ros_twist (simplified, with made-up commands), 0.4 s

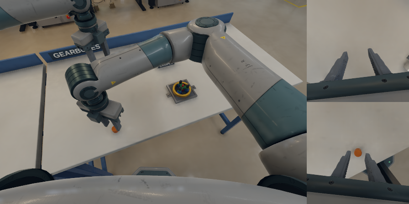R 337 171 55, 0 -1 -100, -31 -95 1, 43. L 592 237 137, 0 0 -100, 88 -47 0, 60. Base. Camera 126 4 565, 54 1 -84, 2 -100 0

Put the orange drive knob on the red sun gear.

right_twist: {linear: {x: 0.000, y: -0.004, z: -0.001}, angular: {x: 0.00, y: 0.00, z: 0.00}}
right_gripper: {position: 0.043}
left_twist: {linear: {x: 0.001, y: -0.004, z: 0.000}, angular: {x: 0.00, y: 0.00, z: 0.00}}
left_gripper: {position: 0.060}
cmd_vel: {linear: {x: 0.000, y: 0.000}, angular: {z: 0.000}}
